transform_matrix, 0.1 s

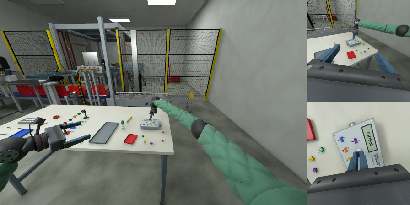R 1073 -88 91, 7 25 -97, 96 -27 0, 7. L 607 289 334, 69 -70 -19, -73 -67 -16, 110. Camera 156 -8 652, 92 -11 -38, -12 -99 0
right matrix: 0.264 0.962 0.068 1.073 0.930 -0.272 0.249 -0.088 0.258 -0.003 -0.966 0.091; gripper: 0.007
left matrix: 0.016 -0.725 0.688 0.607 -0.243 -0.671 -0.701 0.289 0.970 -0.156 -0.187 0.334; gripper: 0.110

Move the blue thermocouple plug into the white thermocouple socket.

right matrix: 0.174 0.984 0.042 1.073 0.951 -0.179 0.253 -0.089 0.256 -0.003 -0.967 0.088; gripper: 0.000
left matrix: 0.015 -0.725 0.688 0.607 -0.244 -0.670 -0.701 0.288 0.970 -0.157 -0.187 0.334
